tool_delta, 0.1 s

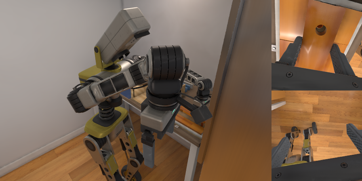R 50 321 293, 0 100 0, -52 0 -86, 110. L 369 663 828, 0 100 0, -76 0 -66, 56. Base. Camera 748, -2 50 87, 100 4 0

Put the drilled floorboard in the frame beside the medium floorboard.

R500500500 L500498507500500499490 B500500500
